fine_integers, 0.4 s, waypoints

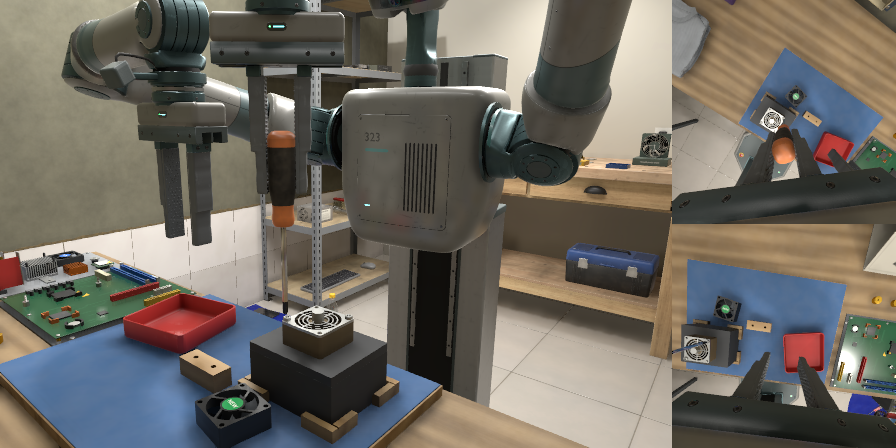R 530 -110 184, 0 0 -100, -10 -99 0, 50. L 544 66 267, 0 0 -100, 58 -81 0, 29. Base. Camera 941 402 340, -81 -54 -23, -56 83 0
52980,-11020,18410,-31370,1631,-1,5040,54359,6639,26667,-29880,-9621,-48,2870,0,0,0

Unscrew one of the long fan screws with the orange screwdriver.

52950,-10974,18400,-31353,1688,43,5040,54440,6814,26720,-30699,6707,-37,0,57,38,3
